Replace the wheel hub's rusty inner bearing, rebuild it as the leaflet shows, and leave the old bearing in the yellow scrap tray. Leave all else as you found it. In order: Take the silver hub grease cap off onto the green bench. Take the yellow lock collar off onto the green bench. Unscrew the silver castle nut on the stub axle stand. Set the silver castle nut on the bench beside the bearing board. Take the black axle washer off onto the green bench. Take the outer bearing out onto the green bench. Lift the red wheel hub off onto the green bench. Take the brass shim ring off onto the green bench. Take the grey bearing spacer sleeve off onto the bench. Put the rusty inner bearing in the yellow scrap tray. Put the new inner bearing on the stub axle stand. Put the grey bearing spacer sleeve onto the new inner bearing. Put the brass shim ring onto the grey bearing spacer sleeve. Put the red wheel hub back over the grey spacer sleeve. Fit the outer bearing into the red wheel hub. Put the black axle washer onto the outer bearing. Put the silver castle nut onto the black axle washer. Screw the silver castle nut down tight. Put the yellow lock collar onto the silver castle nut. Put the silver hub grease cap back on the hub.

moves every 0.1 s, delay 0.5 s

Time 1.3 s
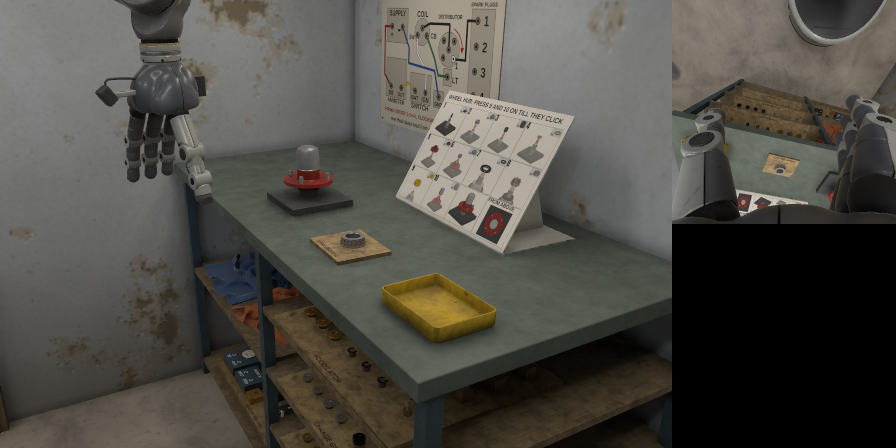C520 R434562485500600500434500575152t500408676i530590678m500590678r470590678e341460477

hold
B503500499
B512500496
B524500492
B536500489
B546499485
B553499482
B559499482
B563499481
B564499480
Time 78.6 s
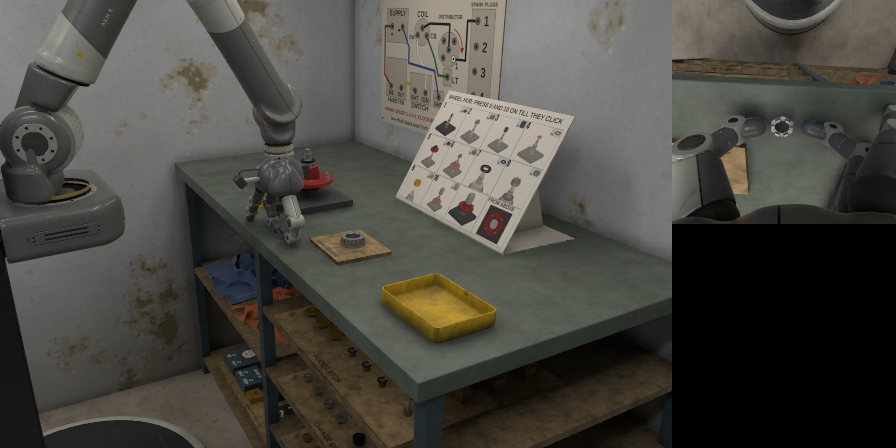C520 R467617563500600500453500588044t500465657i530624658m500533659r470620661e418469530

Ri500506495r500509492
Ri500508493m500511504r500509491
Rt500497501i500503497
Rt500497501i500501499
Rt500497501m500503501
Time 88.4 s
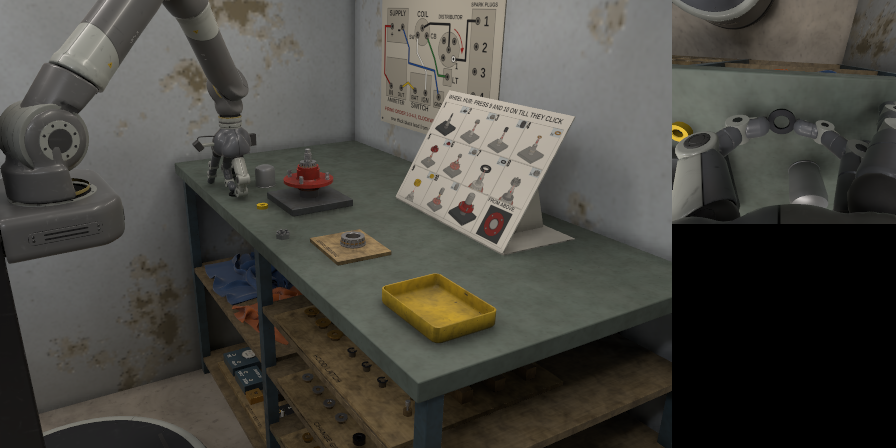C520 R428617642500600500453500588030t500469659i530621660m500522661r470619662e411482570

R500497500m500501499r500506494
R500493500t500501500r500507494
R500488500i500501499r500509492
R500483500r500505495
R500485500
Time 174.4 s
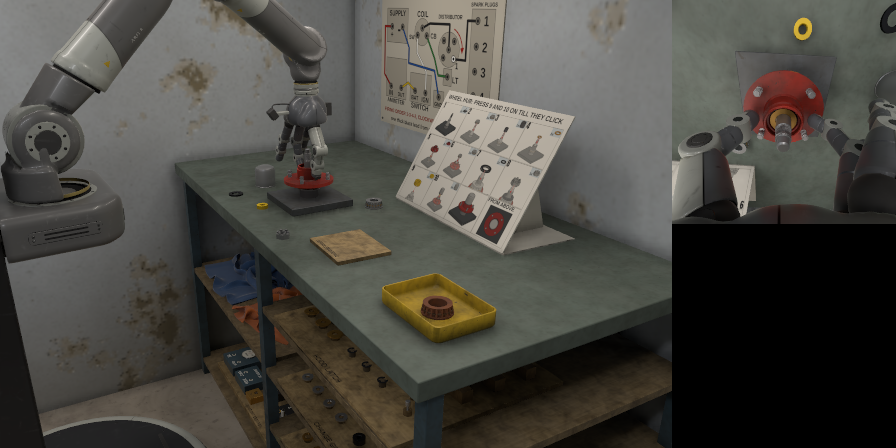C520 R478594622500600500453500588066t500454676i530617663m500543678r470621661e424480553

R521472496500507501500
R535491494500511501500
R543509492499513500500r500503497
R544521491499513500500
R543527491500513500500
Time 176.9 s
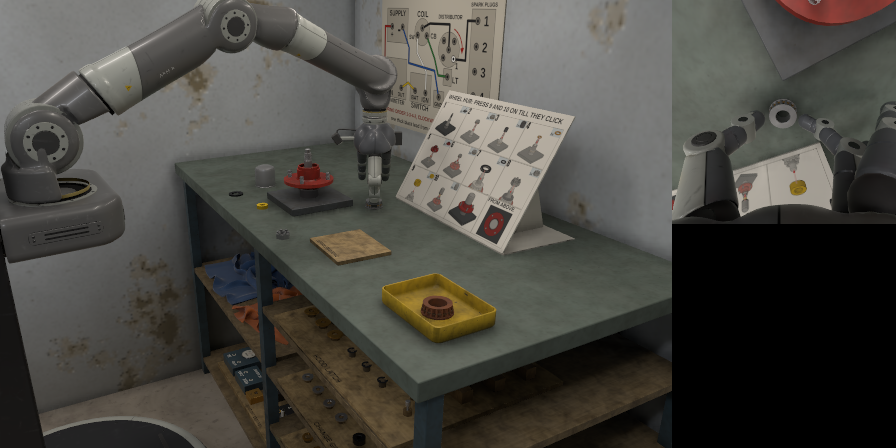C520 R519610614500600500503500600050t500460675i530623658m500534677r470621661e445507559

Rt500505500m500495500r500503497
hold
Rt500505500m500495500
Rt500505500m500495500
Rt500505500m500495500
Rt500505500m500494500
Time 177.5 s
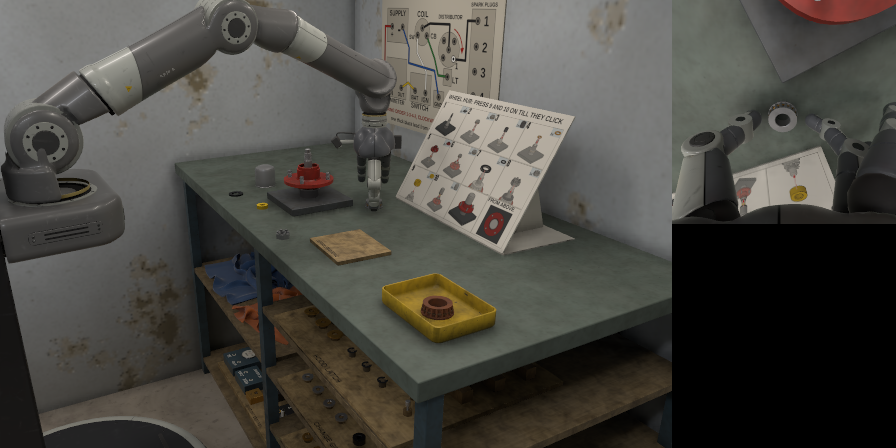C520 R519611614500600500503500600059t500458676i530625657m500540678r470622660e445507559

Rt500505500m500495500
Rt500505500m500495500
Rt500505500m500495500
Rt500501500m500498500
Rt500506498i500497503m500490497r500502499
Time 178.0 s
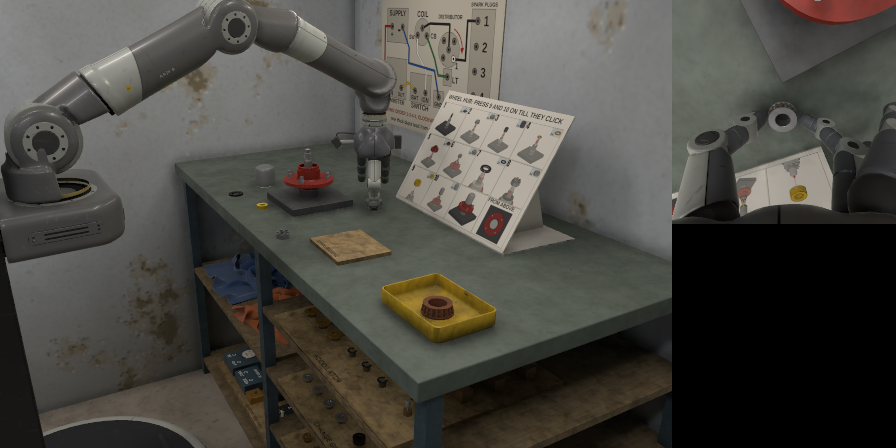C520 R519611614500600500503500600044t500464676i530625657m500532678r470621660e445507559

Rt500512496i500493506m500481493r500498502
Rt500516495i500493506m500476491r500493505
Ri500492506r500492506
Rt500516495i500492506m500476491r500492506
Ri500492506r500492505
R500494500500499500500i500492505r500492505
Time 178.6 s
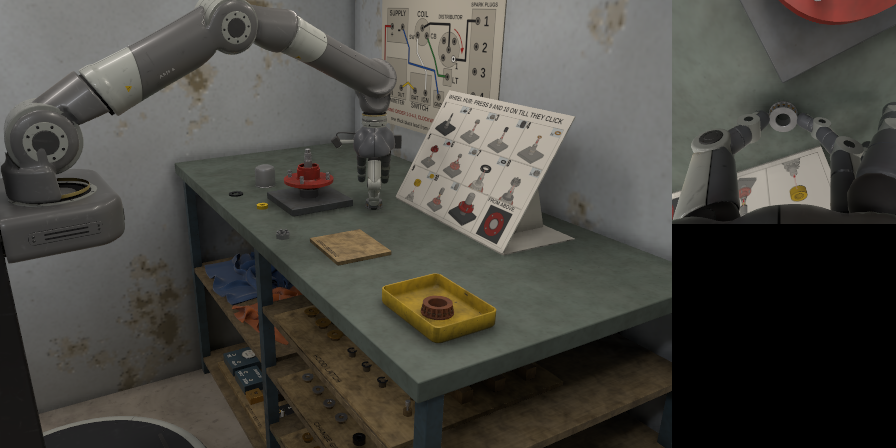C520 R519611614500600500503500600036t500468676i530624658m500527678r470622660e445507559

R499484500500498500500i500492505r500492505
R495473501501495500500i500492505r500492505
R488463502500491500500i500492505r500492505
R480458504500489500500
R473459506500488500500
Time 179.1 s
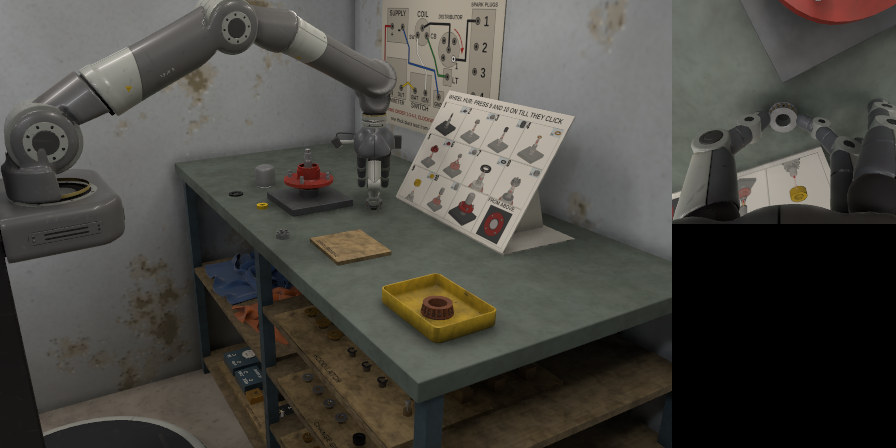C520 R519611614500600500503500600034t500469676i530610669m500527678r470608669e445507559

R469462506500488500500
R466464507499488501500
R463467507499488501500
R461470508500488501500
R459475508500488501500
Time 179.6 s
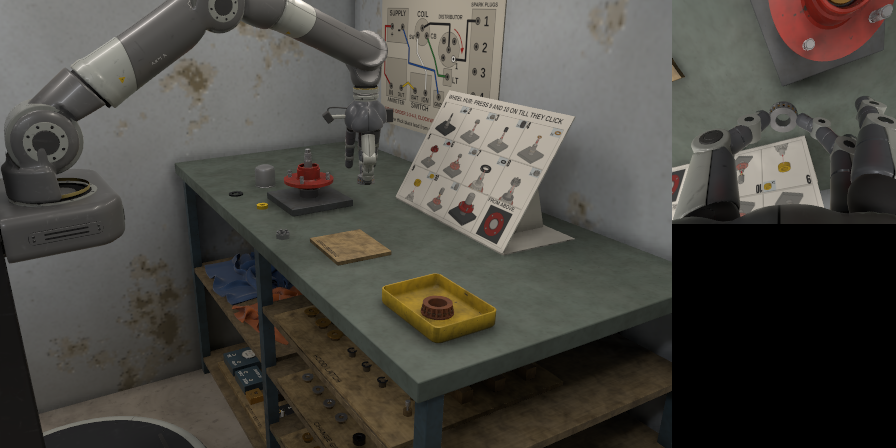C520 R511592615501600501486499599034t500469676i530600675m500527678r470599675e437494555

R457480508499489501500
R463490507499490500500e484486493
R476503505500493500500e493494495
R488509502500496501500
hold
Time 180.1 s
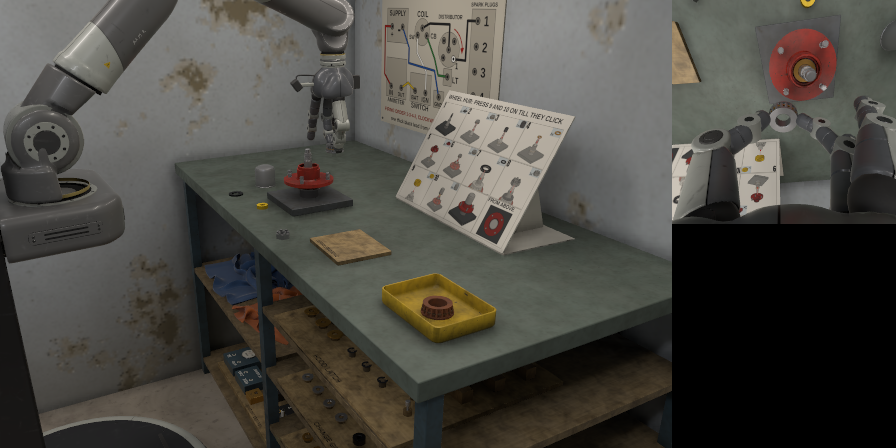C520 R493576619500600501466499594034t500469676i530599675m500527678r470599675e426481551

hold
hold
hold
R500500500
R500501500
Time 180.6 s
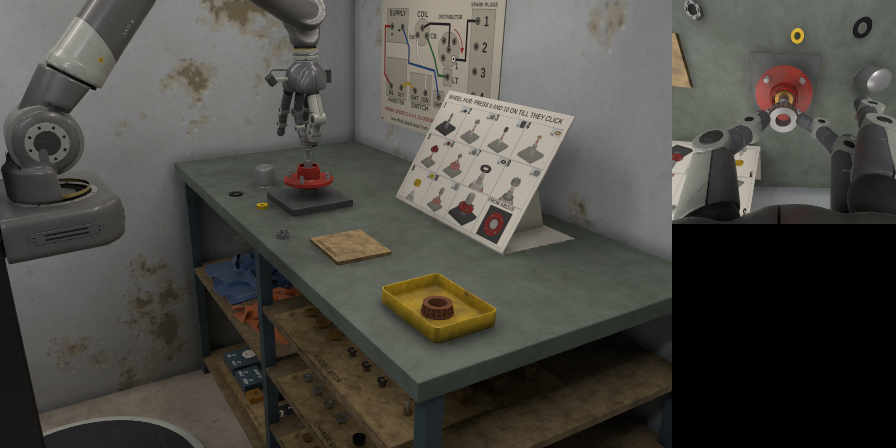C520 R478575622500600500453500588034t500469675i530599675m500527678r470599675e419475549

R500508499
R499515499
R500516499
R500514499
R500513499
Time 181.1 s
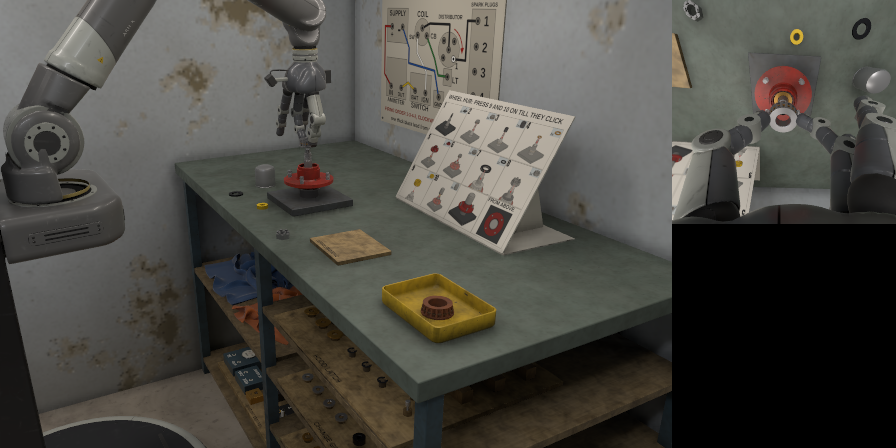C520 R478575622500600500453500588034t500469675i530599675m500527678r470599675e419475549

R500512500
R500510500
R499510500
R500509500
R500508500
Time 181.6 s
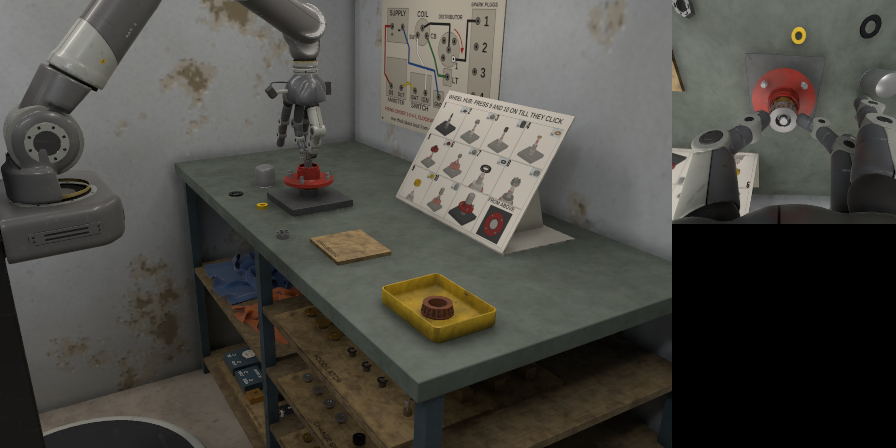C520 R478583621500600500453500588034t500469675i530599675m500527678r470599675e421477550

R500505500
R500502499
R500501499
hold
Rt500515496i500500499m500479493r500500499
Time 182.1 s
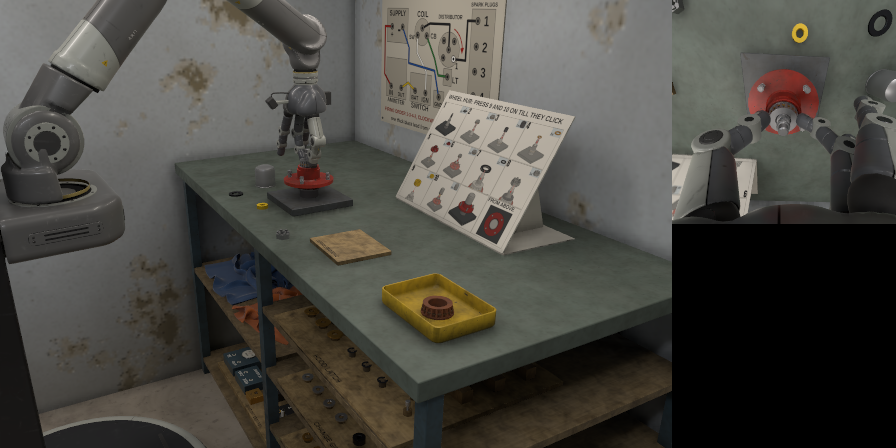C520 R478588622500600500453500588034t500469675i530599675m500527678r470599675e422478551

Rt500505501i500504497m500488498r500504497
Rt500481507i500513492m500513505r500513492
Rt500454505i500516490m500540506r500519488
Rt500444499i500516489m500553503r500519487
Rt500455494i500515489m500548496r500514489
Rt500477494m500529493r500509493
R500500500t500489496
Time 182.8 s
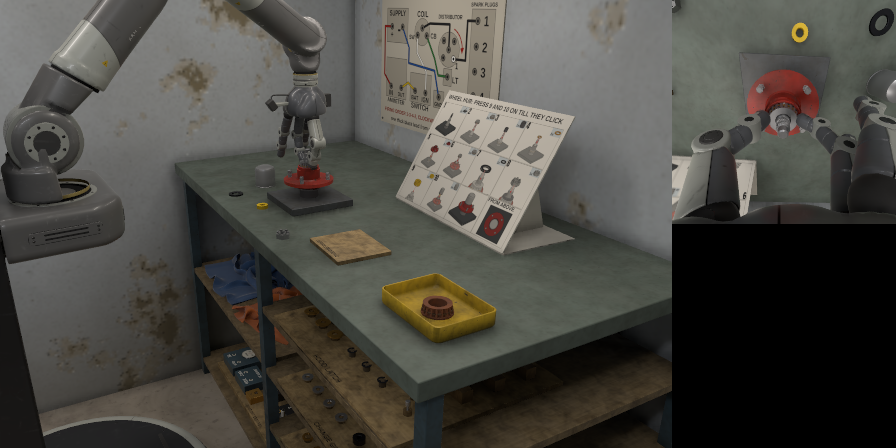C520 R478588621500600501453499588035t500469676i530599674m500527678r470599675e422478551

Rt500494498i500502498
R500498500t500501498m500497499
R500490500t500510499m500488500
R500479500m500488500
R499467500t500510499m500489500
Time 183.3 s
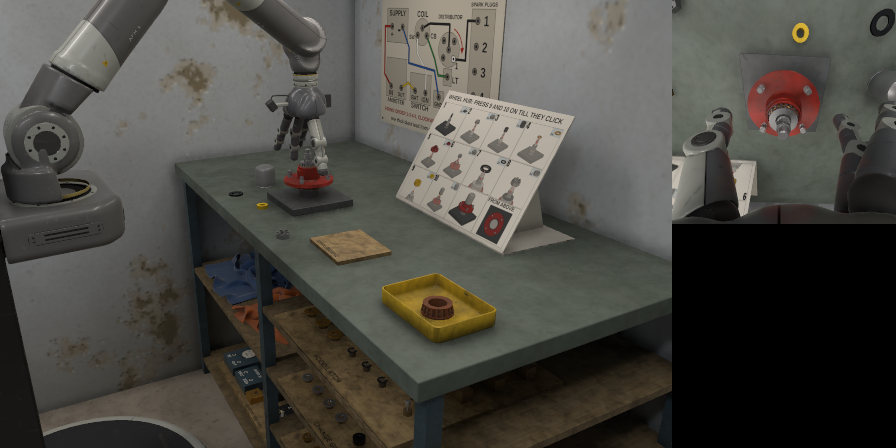C520 R478589621500600500453500588149t500412678i530623659m500585680r470623658e423478551

R494461502t500508500m500489500
R479475509t500508500m500489500
R464495515t500507500m500489500
R458512517t500507500m500489500
R459520517t500507500m500489500
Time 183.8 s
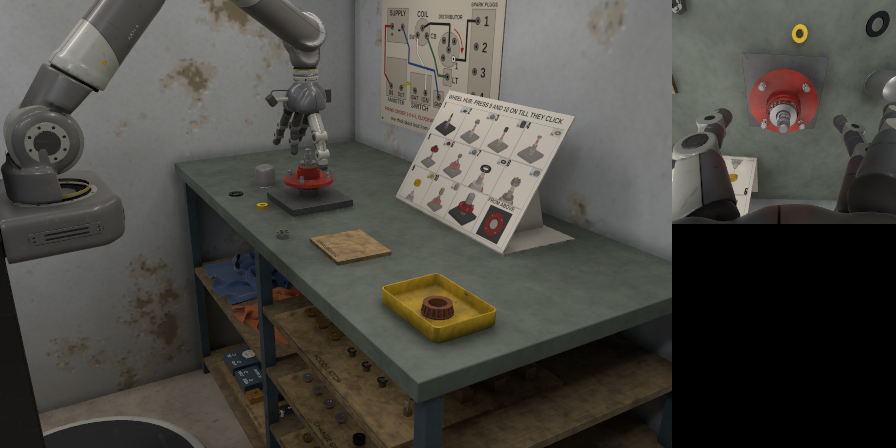C520 R478583621500600500453500588136t500418676i530625657m500578678r470625657e420476549

R461524516t500508500m500488500
R462526515t500509500m500488500
R462528515t500509500m500488496
R463529515500499500500t500509500m500488490
R464531514t500509499m500487483
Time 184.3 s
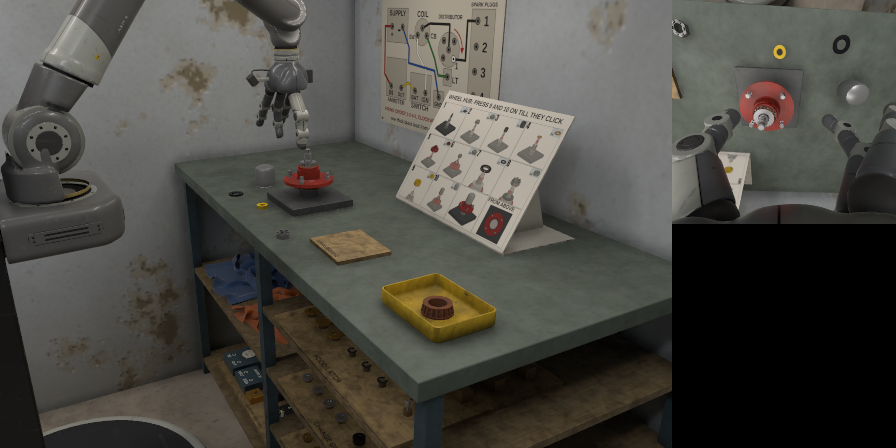C520 R462577628500600500453500588108t500429676i530625657m500561678r470625657e412472551

R467532513t500509499m500489486
R470533512t500509499m500497492
R474532510t500511493m500498498
R483527507t500512488
R492520503t500512485
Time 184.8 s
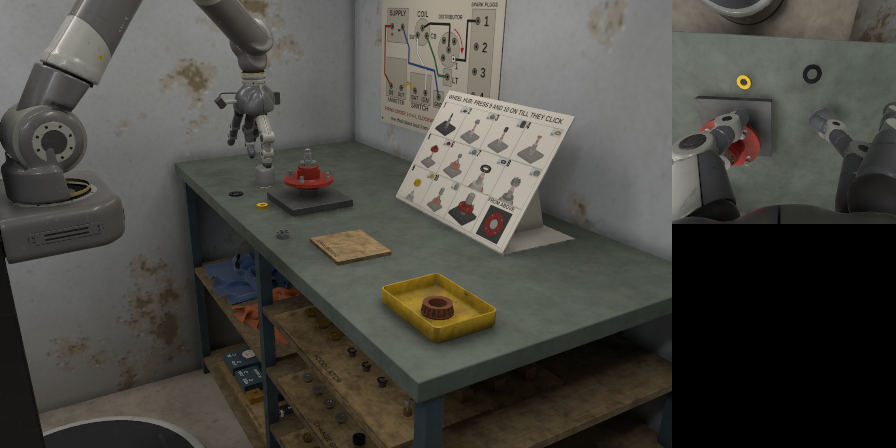C520 R442592636500600500453500588076t500441676i530625657m500541671r470625657e409474558

R497511500t500510490m500498499
R500503500t500504501i500496503m500493498r500498502
Rt500499501i500500501m500499500r500499500
Rt500500497i500501499m500502501
Rt500502495r500501499
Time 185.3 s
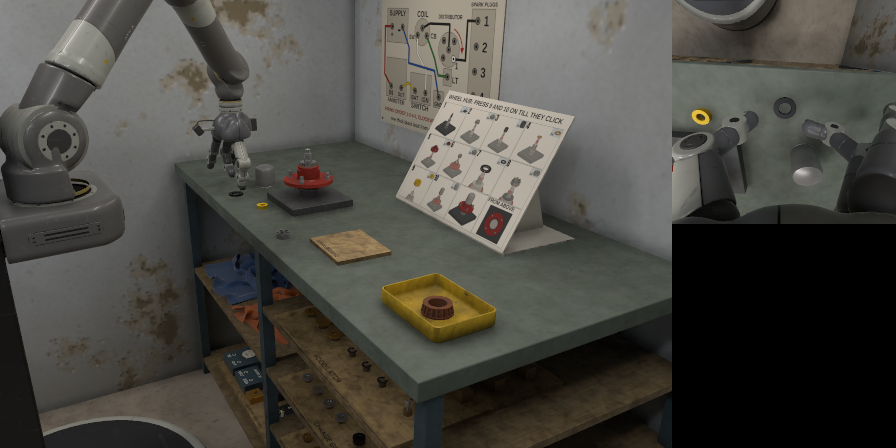C520 R429608641500600500453501588054t500456670i530625657m500533660r470625657e409479566

Rt500501500i500500501m500497499r500503497
R500504500t500499500i500501500m500501500r500505496
R500513500t500501499i500499501m500496498r500503497
R500517499i500500499m500502500r500505496
R501515499i500501499
